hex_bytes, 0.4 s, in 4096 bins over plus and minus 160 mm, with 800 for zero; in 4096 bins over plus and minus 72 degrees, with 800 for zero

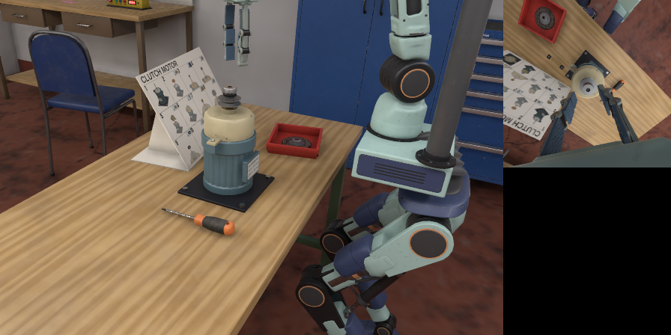R -27 241 1044, 0 100 0, 51 0 -86, 51. Base. Camera 606, 2 46 89, 100 -4 0

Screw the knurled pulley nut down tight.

85280979A8087FC766A12800800800
